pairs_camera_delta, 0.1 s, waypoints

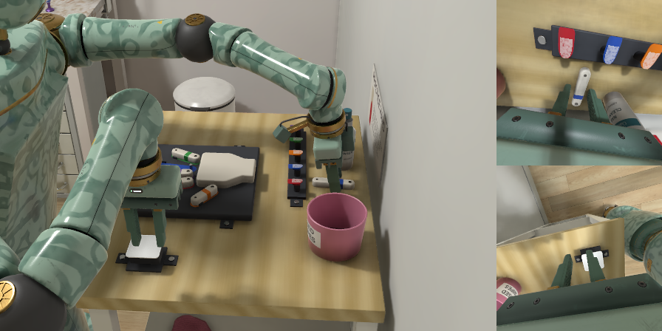R -152 109 946, 2 82 57, -100 -3 8, 27. L 169 27 1203, 20 77 61, 15 -64 76, 32. Base. Camera 725, -2 -82 -57

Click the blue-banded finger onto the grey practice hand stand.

R: position x=+0 y=+0 z=+0 rotation rx=+0.0 ry=-0.2 rz=-0.2 | L: position x=+0 y=+0 z=+0 rotation rx=+0.0 ry=-0.5 rz=-0.3 grip=-22 | base forward=+0 left=+0 turn_left=+0.0
